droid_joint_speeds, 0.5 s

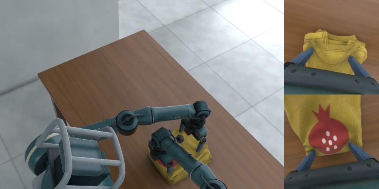R joints 109 19 -105 106 100 -77 90, 408 -24 864, 9 -1 -100, -10 -99 0, 104. L joints 96 -18 -105 16 -70 95 25, 580 -35 867, -8 1 -100, -15 -99 1, 110. Torso joints 266. Base. Camera -134 -429 2132, 45 44 -78, 74 -67 4

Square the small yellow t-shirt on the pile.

[0.00, 0.00, 0.00, 0.00, 0.00, 0.00, 0.00, 0.06, 0.06, 0.05, 0.02, 0.05, 0.01, 0.04, 0.11, 0.08, 0.000, 0.000, 0.000, 0.000]
